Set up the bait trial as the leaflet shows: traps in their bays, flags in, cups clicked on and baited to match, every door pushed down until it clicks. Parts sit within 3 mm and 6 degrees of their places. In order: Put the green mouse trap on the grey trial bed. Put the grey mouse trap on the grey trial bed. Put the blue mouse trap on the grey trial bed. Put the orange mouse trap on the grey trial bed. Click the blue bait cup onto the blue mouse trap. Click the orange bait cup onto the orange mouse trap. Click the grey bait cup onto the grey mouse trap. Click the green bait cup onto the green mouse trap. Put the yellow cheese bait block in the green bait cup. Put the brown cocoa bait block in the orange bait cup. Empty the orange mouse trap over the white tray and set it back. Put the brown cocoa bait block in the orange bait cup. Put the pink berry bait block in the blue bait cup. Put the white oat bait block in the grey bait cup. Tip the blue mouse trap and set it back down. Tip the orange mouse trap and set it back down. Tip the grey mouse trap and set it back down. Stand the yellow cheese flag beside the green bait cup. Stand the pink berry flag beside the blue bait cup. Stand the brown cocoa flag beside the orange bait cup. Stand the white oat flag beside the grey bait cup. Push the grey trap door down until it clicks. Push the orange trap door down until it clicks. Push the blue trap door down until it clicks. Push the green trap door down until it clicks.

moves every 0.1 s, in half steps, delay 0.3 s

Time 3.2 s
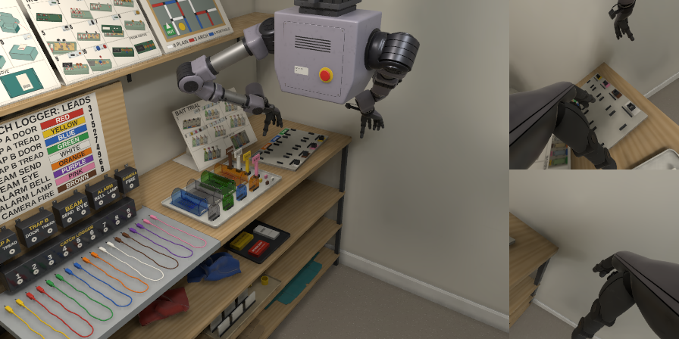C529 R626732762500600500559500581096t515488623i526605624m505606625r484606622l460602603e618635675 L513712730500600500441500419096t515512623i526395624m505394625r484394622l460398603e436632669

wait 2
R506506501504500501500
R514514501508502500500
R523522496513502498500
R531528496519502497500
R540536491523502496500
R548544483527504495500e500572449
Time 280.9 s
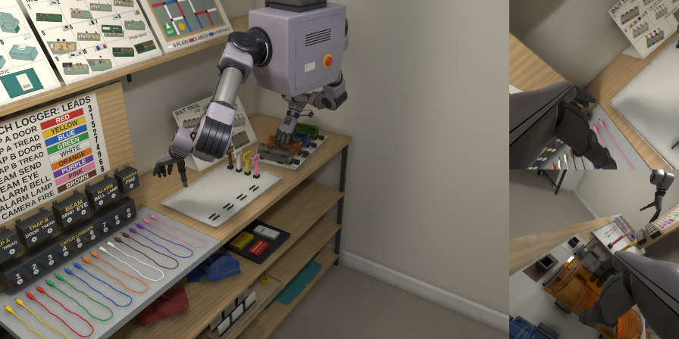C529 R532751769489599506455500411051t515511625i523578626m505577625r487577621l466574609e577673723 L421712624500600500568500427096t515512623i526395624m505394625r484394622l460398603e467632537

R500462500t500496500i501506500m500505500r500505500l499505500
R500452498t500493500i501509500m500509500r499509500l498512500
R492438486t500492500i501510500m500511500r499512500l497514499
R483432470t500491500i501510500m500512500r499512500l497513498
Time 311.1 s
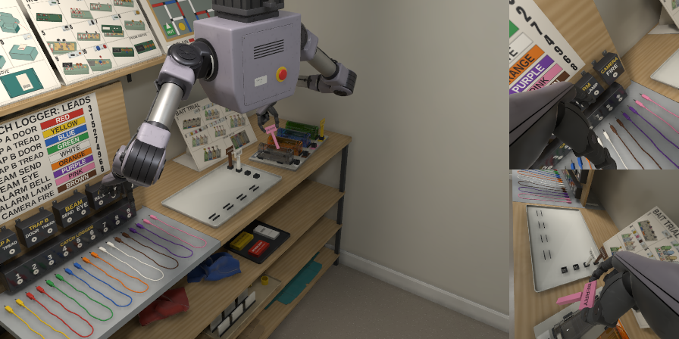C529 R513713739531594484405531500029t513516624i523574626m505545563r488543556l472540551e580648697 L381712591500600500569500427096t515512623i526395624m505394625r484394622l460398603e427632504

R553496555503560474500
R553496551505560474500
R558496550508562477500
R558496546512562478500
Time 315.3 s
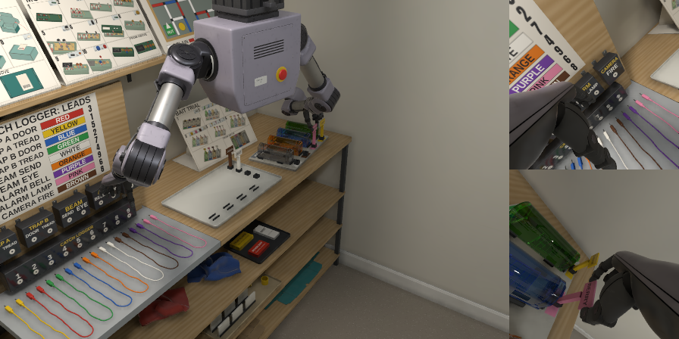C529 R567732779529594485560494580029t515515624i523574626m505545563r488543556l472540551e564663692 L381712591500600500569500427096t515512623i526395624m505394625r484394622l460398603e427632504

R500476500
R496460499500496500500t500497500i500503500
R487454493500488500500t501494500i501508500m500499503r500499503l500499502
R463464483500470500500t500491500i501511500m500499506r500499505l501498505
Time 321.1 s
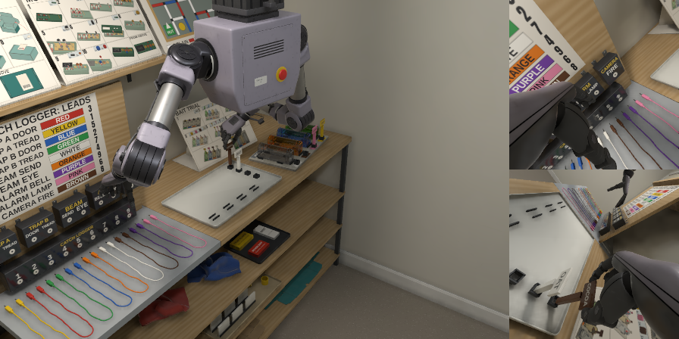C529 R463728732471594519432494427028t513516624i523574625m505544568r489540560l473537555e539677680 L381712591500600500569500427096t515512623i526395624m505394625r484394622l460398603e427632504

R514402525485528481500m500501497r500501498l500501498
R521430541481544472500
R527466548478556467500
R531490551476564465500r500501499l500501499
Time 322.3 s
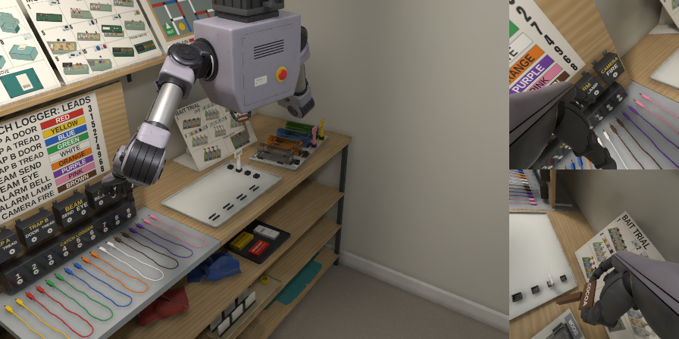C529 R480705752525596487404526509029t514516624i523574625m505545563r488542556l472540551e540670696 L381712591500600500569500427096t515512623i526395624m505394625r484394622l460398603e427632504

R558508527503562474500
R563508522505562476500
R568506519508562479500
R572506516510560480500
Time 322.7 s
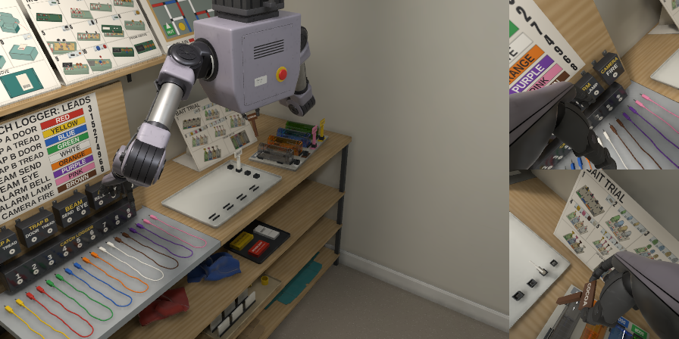C529 R492707758533590471424544549029t514516624i523574625m505545563r488542556l472540551e541669698 L381712591500600500569500427096t515512623i526395624m505394625r484394622l460398603e427632504

R573506512512558482500
R578506507513558484500
R583506504515558485500
R586506500517556487500
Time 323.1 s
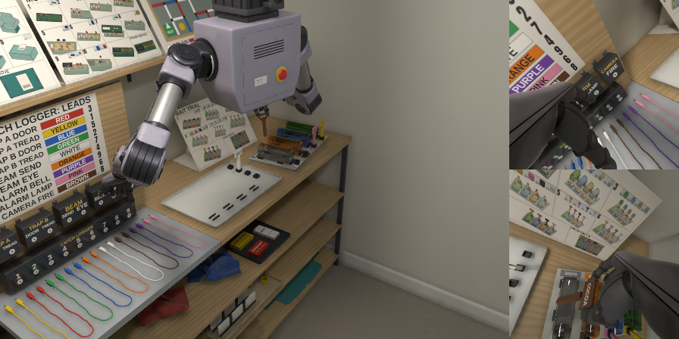C529 R505708762532587462459549577029t514516624i523574625m505545563r488542556l472540551e547667697 L381712591500600500569500427096t515512623i526395624m505394625r484394622l460398603e427632504

R588506499519554487500
R591504495520550490500
R593504491520550492500
R596504490522548494500
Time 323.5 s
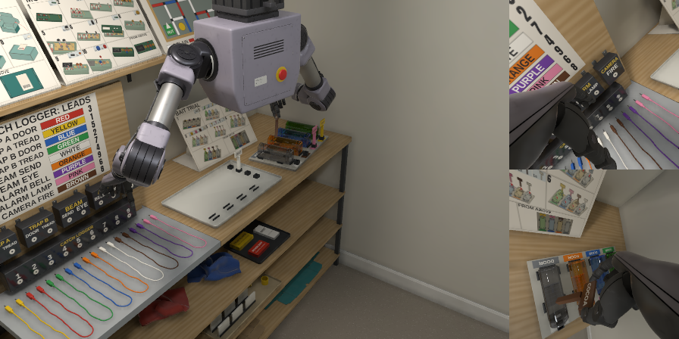C529 R525709762523589460504540592028t514516624i523574625m505545563r488542556l472540551e565661695 L381712591500600500569500427096t515512623i526395624m505394625r484394622l460398603e427632504

R598506488523548496500
R596512486523546498500t505521496r500501500
R592522485523542498500
R567548488516530501500
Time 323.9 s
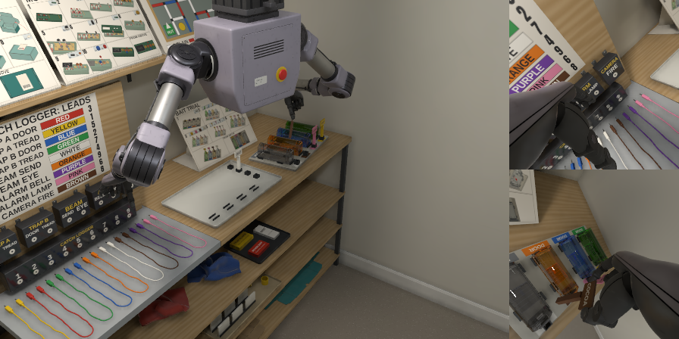C529 R544711760515594468537525590029t514516624i523574625m505545563r488542556l472540551e585644695 L381712591500600500569500427096t515512623i526395624m505394625r484394622l460398603e427632504

R542574492510518502500
R517574495506510501500
R505556497
R498528500
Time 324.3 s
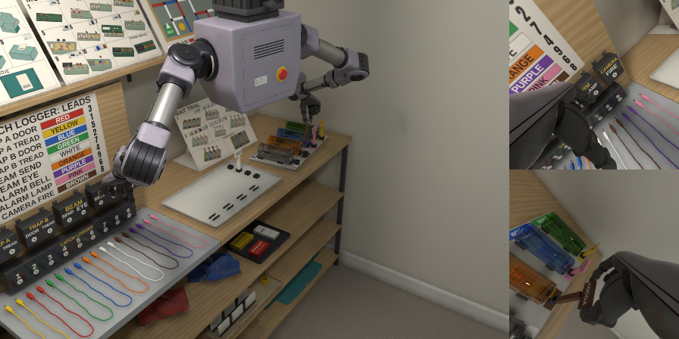C529 R558718759509597476555515582029t516516624i523574625m505545563r488543556l472540551e593633695 L381712591500600500569500427096t515512623i526395624m505394625r484394622l460398603e427632504

hold
hold
Rt502521496
hold
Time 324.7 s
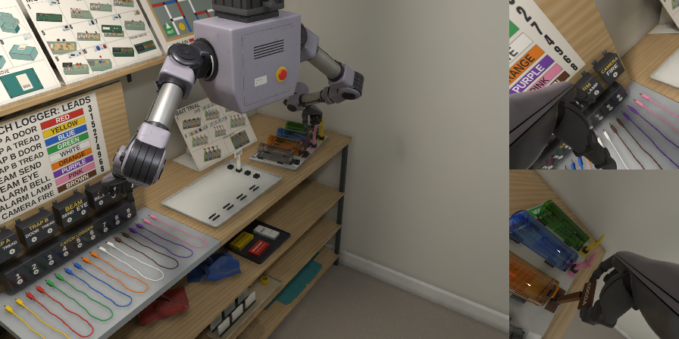C529 R559727758508597478558513580029t516516624i523574625m505545563r488543556l472540551e587648685 L381712591500600500569500427096t515512623i526395624m505394625r484394622l460398603e427632504

hold
hold
R502508502500500502500
R506514503
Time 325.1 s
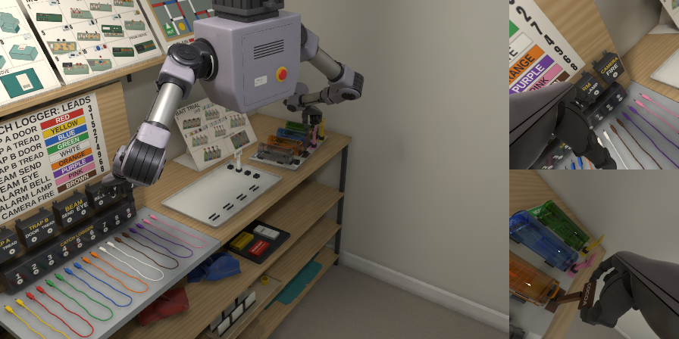C529 R559727758508597478558513580029t515516624i523574625m505545563r488543556l472540551e587648685 L381712591500600500569500427096t515512623i526395624m505394625r484394622l460398603e427632504

R510514502502502502500
R508510502502500498500
R494506499505500487500
R477504494507500475500
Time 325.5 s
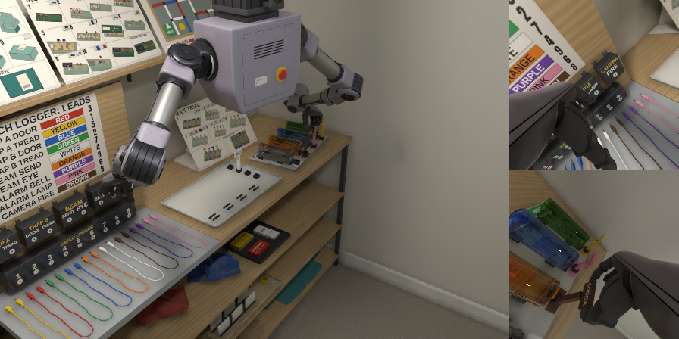C529 R560729758507597478558514580029t514516624i523574625m505545563r488543556l472540551e586649685 L381712591500600500569500427096t515512623i526395624m505394625r484394622l460398603e427632504

R463506489510500469500
R463506489510500467500
R475506493506500479500
hold
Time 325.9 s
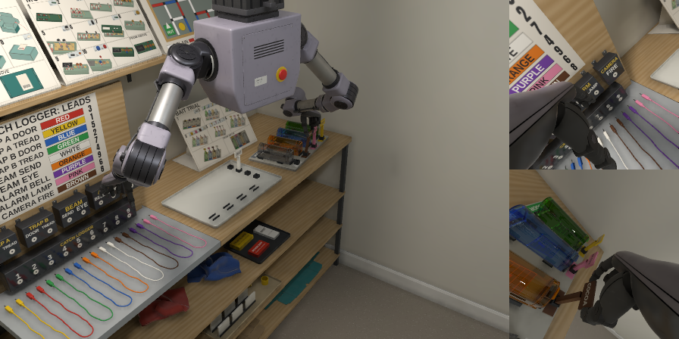C529 R557730758520596482559502581029t514516624i523574625m505545563r488543556l472540551e576660679 L381712591500600500569500427096t515512623i526395624m505394625r484394622l460398603e428632504

R502500500
hold
Rt503516498i499485497
R500508500t501505499i500495499
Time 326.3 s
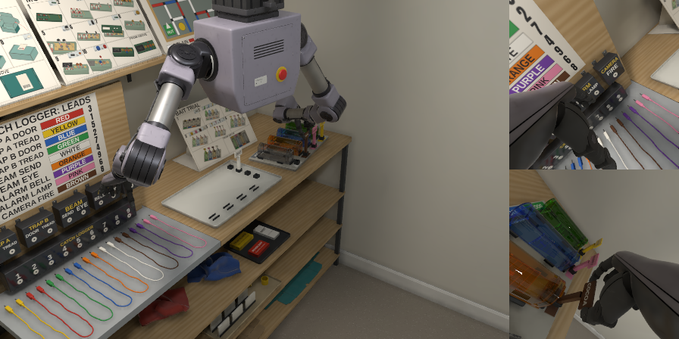C529 R555731757529594485559494581029t515516624i523574625m505545563r488543556l472540551e568667676 L381712591500600500569500427096t515512623i526395624m505394625r484394622l460398603e427632504

R500516498t500499500i500501500
R498514498
R500504500t500499500
R500490502i500501500
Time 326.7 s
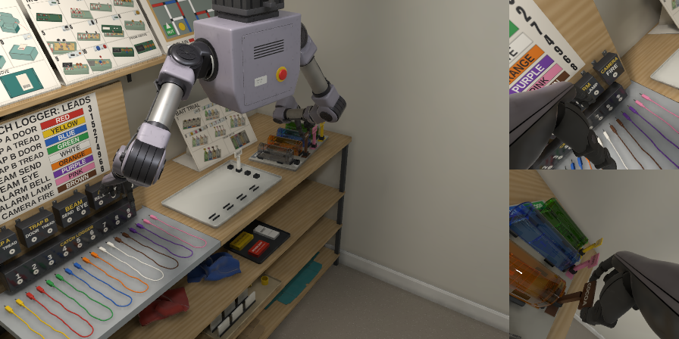C529 R555732757529594485559494581030t515515624i523575625m505545563r488543556l472540551e568667676 L381712591500600500569500427096t515512623i526395624m505394625r484394622l460398603e427632504

R500478500t500497500i500503500
R496462497500496500500t500494500i501508500m500499503r500499503l500499502
R489454496500488498500t500491500i501510500m500499507r500499505l501498505
R470466488500470500500t500490500i501511500m500498507r500499505l501498506
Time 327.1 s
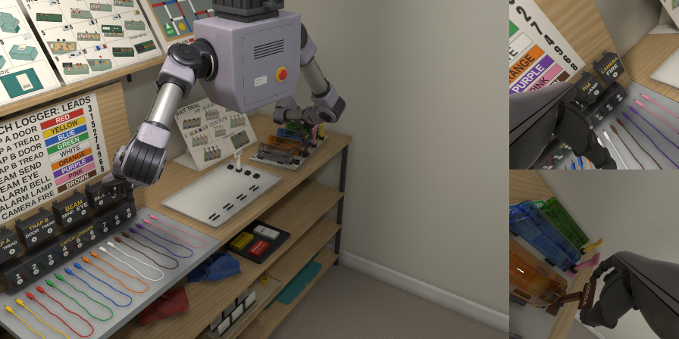C529 R554731757529594485559495581033t515513624i523577625m505545563r488543556l472540551e568667676 L381712591500600500569500427096t515512623i526395624m505394625r484394622l460398603e427632504

R451484478498452500500t500490500i501511500m500500506r500499505l500499505
R444496473498440500500t500489500i501511500m500500505r500499505l500500504
R440500474500436500500t501493500r500498504
R442500475502436500500
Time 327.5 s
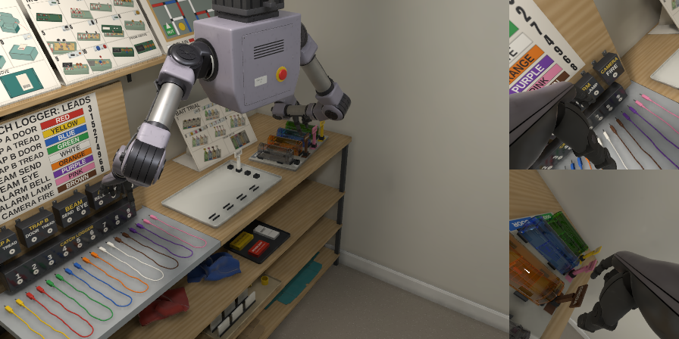C529 R550725755531594490547494588047t515504624i524588626m505543570r488542561l473538556e572665675 L381712591500600500569500427096t515512623i526395624m505394625r484394622l460398603e427632504

R440500474502436502500t500499500
R440500472500434502500m500500501
R440498474500434502500
R440500472500436502500
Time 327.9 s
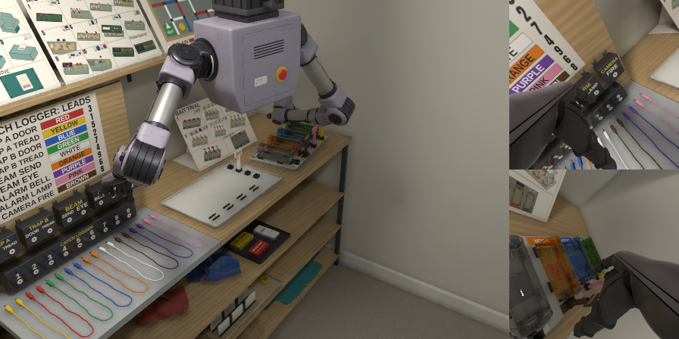C529 R537724750533594506498494600060t515495624i525598626m505543574r489540566l473538559e575665662 L381712591500600500569500427096t515512623i526395624m505394625r484394622l460398603e427632504

R440500472500436502500
R440500474500434502500
R443498477500436502500
R443498477500438502500
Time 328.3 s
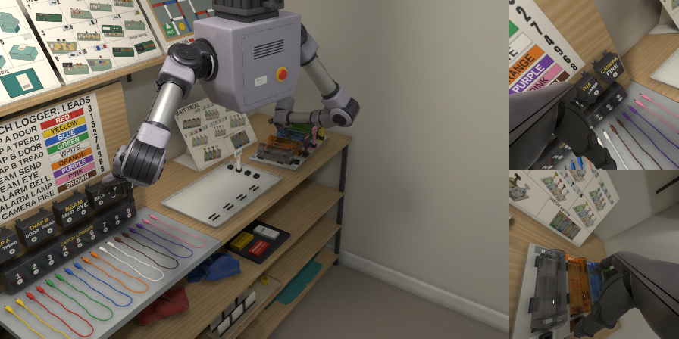C529 R524724745527594520454494589061t515494624i525598626m505543574r489540566l473538559e578663656 L381712591500600500569500427096t515512623i526395624m505394625r484394622l460398603e427632504

R444500475500436502500
R441500477500436502500
R443500477500436502500
R441498477498434502500
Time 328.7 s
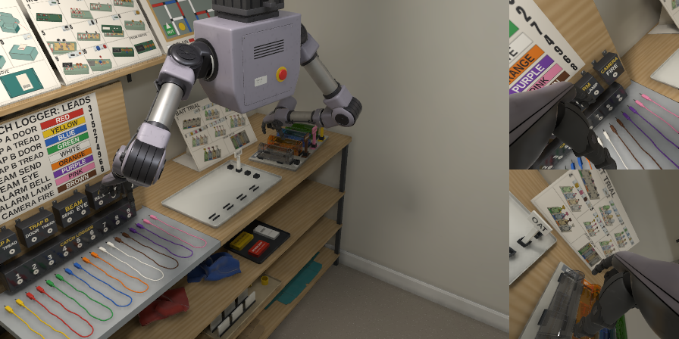C529 R512724740516594530420494559061t515494624i525598626m505543574r489540566l473538559e579662655 L381712591500600500569500427096t515512623i526395624m505394625r484394622l460398603e427632504

R443498477498434502500
R441498479498434502500
R441498479498436502500
R443498479498436500500
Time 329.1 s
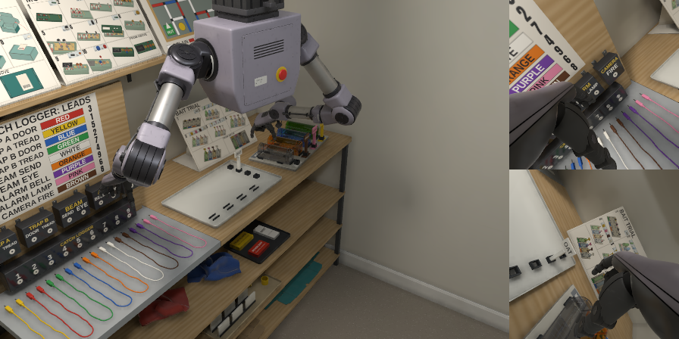C529 R501723736503594534403494524061t515494624i525598626m505543574r489540566l473538559e579662658 L381712591500600500569500427096t515512623i526395624m505394625r484394622l460398603e427632504

R443498479498434500500
R441498479498434502500
R443498479498436502500
R443500479498438500500
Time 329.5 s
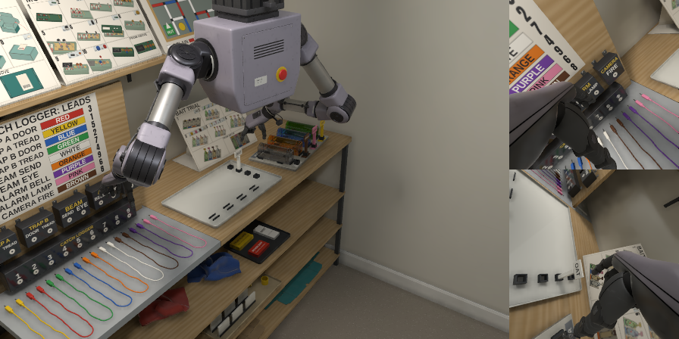C529 R489723731488594532402495479061t515494624i525598626m505543574r489540566l473538559e576664667 L381712591500600500569500427096t515512623i526395624m505394625r484394622l460398603e427632504

R446502484498442500500
R461514489496458499500
R479524494498476500500
R493522495498490500500
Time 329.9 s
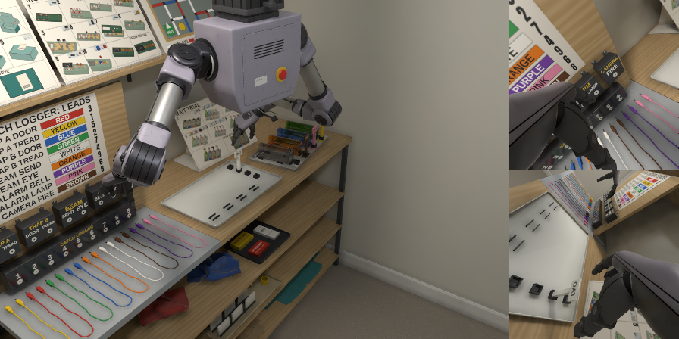C529 R477723727475594524421495439061t515494624i525598626m505543574r489540566l473538559e564670674 L381712591500600500569500427096t515512623i526395624m505394625r484394622l460398603e428632504

hold
R500502502
hold
R500500500
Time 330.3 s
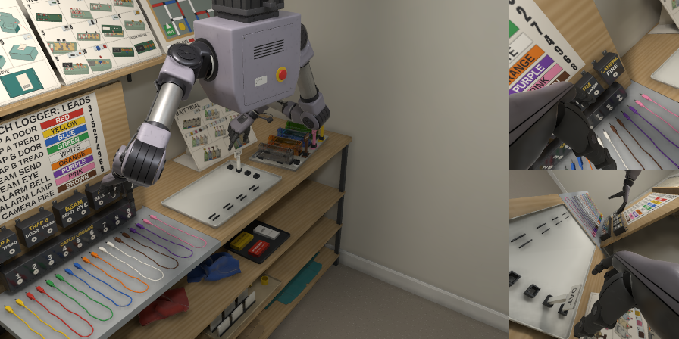C529 R473727725471594519432494427061t515494624i525598626m505543574r489540566l473538559e553674676 L381712591500600500569500427096t515512623i526395624m505394625r484394622l460398603e427632504

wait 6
R502500500
hold
hold
hold
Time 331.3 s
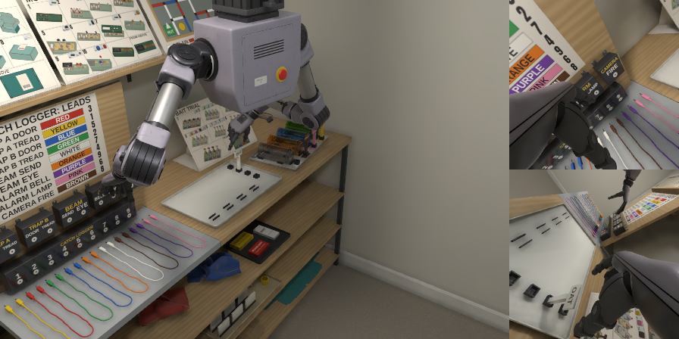C529 R473727725472594519432494427061t515494624i525598626m505543574r489540566l473538559e553674676 L381712591500600500569500427096t515512623i526395624m505394625r484394622l460398603e427632504

R502514498t500504500i499496500
R505530497t500507500i499493500
R503538496t500510500i499490500
R502534498t500511500i499490500
R500526500t500511500i499489500
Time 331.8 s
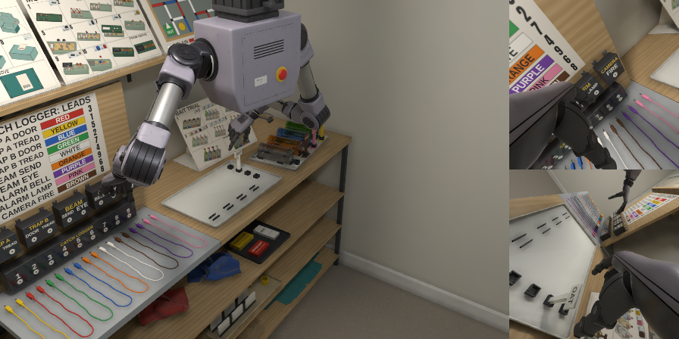C529 R473728725472594519432494427060t515495624i525597626m505543574r489540566l473538559e553674676 L381712591500600500569500427096t515512623i526395624m505394625r484394622l460398603e427632504

R500520500t500512500i499489500
R500512500t500511500i499489500
Rt500510500i499490500
Rt500499500i500499500
